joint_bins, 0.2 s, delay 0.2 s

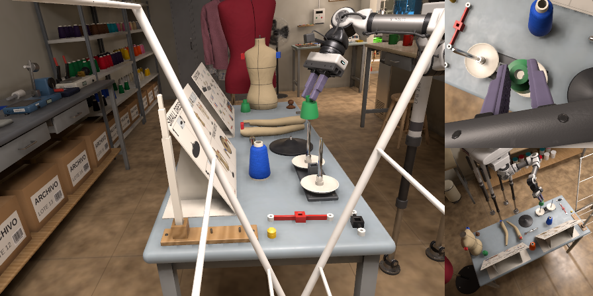R joints -68 105 75 122 102 83 -73, 745 53 241, 55 13 -82, 25 -97 1, 21. Torso joints 601. Base. Camera 1212 851 467, -22 -90 -38, -96 27 -8

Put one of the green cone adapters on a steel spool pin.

128 127 132 133 135 127 123 1 128 128 128 128
